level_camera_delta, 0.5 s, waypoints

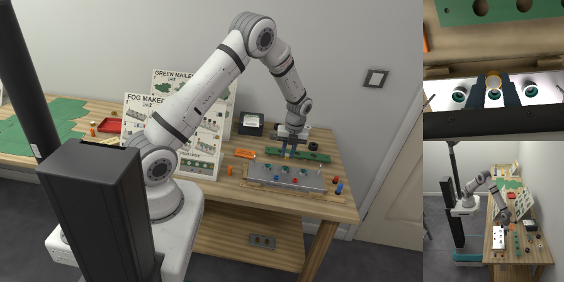R 325 648 851, 0 100 0, 98 0 -20, 23. Base. Camera 734, 2 57 82, 100 -3 0

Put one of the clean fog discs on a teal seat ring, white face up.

R489505456499501500478 B500500500
